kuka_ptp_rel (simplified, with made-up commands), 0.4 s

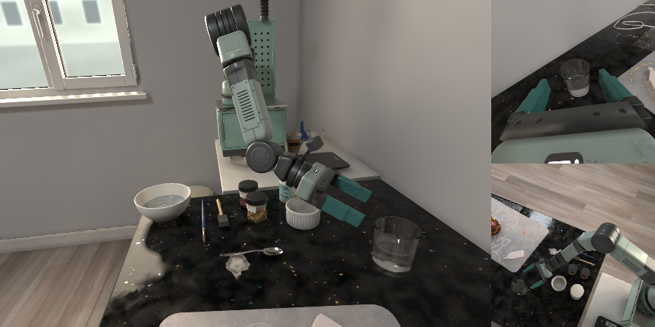R joints 12 70 16 87 107 47 18, 648 122 120, 57 75 -34, 80 -60 0, 94. Camera 1116 -165 416, -93 12 -36, 14 99 -4

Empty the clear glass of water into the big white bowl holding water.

PTP_REL {A1 -1.34, A2 2.71, A3 0.16, A4 -3.69, A5 -0.04, A6 -0.82, A7 0.70}
